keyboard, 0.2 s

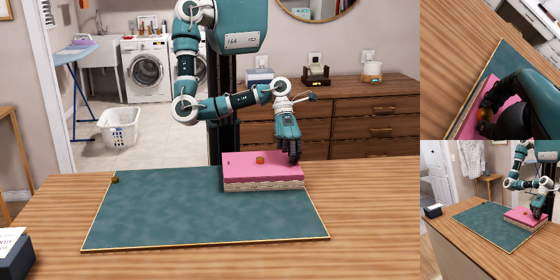R 241 533 1088, 1 100 0, 7 0 -100, 16, tips 16 31 124, 24 61 126, 5 61 125, -10 43 56, -22 42 51. Base. Camera 1495, -2 39 92, 100 4 0

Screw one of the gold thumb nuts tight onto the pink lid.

> x15 thumb -1 -1 1 index 0 1 0
